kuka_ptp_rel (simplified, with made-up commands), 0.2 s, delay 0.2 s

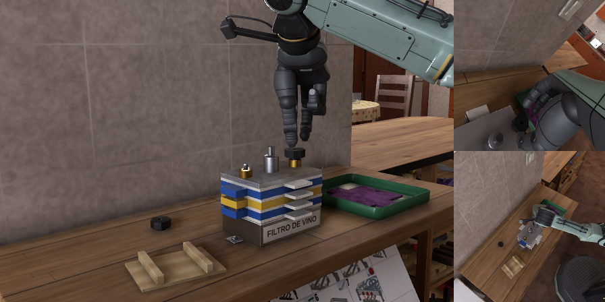R joints -54 19 97 -40 -110 73, 483 343 162, 1 0 -100, 82 -57 0, 45, tips 17 24 148, 31 88 149, 8 89 150, -14 50 72. Torso joints 749. Camera -241 657 286, 95 -25 -19, -26 -96 -3

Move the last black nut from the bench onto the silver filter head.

PTP_REL {A1 -0.66, A2 1.22, A3 -0.53, A4 1.49, A5 2.99, A6 -4.74}
GRIP(44.6)
SET_ring({ring_x 0.0, ring_y -0.6, ring_z 1.1})
